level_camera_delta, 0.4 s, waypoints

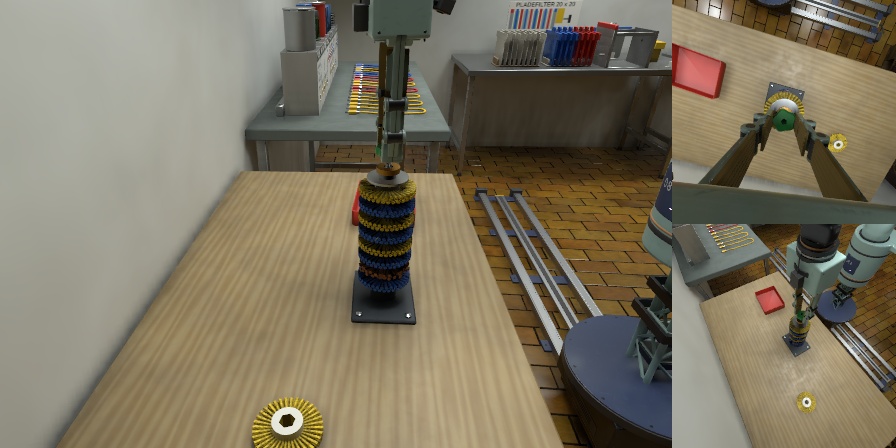R 84 238 701, 0 100 0, 6 0 -100, 41. Camera 561, -1 49 87, 100 2 0

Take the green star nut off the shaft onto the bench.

R500474500500500500487
